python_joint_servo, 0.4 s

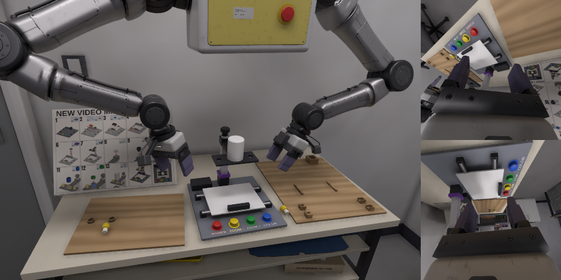R joints -14 53 -90 129 -15 -46 -1, -50 -120 177, -2 50 -87, -100 -7 -2, 59. L joints -42 64 -68 137 -24 -53 42, -83 219 221, 1 -27 -96, 73 66 -18, 77. Torso joints 580. Base. Camera -713 288 584, 88 -24 -41, -25 -97 1
right.servo_j([-0.248, 0.921, -1.566, 2.245, -0.270, -0.811, -0.011])
right.gripper.move(0.059)
left.servo_j([-0.740, 1.124, -1.185, 2.392, -0.423, -0.927, 0.740])
left.gripper.move(0.077)
torso.move(0.580)
base.move(0.000, 0.000, 0.000)

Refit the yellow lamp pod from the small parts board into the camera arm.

right.servo_j([-0.293, 0.805, -1.576, 2.139, -0.307, -1.110, -0.072])
right.gripper.move(0.041)
left.servo_j([-0.608, 1.174, -1.140, 2.337, 0.024, -0.995, 0.723])
left.gripper.move(0.036)
